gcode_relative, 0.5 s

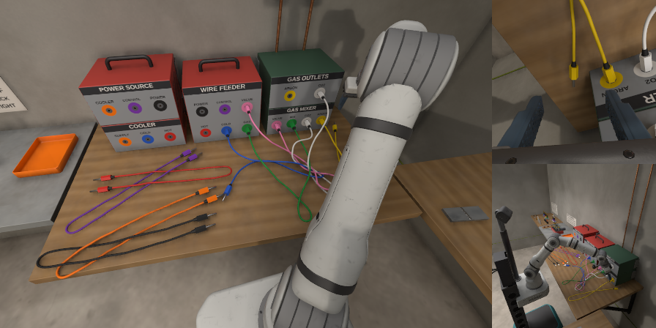R 590 -418 176, 34 -13 -93, 38 92 1, 64. Base. Head -15 47. Camera 1 129 624, 66 -17 -73, -25 -97 0

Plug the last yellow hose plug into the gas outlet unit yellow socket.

G91 G1 X-1.8 Y-5.4 Z-21.4 A0.2 B0.2 C-1.2 S64.4
